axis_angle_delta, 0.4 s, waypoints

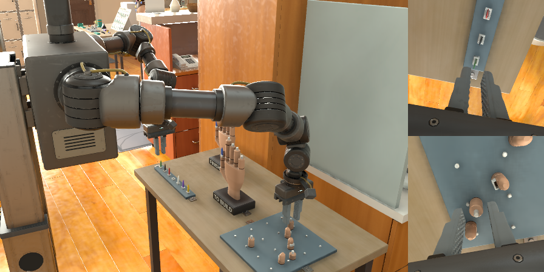R 617 -255 49, 0 0 -100, -99 -13 0, 31. L 377 289 86, 0 0 -100, -99 -13 0, 15. Base. Camera -26 -1089 749, 36 85 -39, 92 -40 -1

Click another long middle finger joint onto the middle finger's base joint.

right position: 0.0 0.0 0.0; gripper: 0.1
left position: 0.0 0.0 0.0
base: 0.0 0.0 0.0
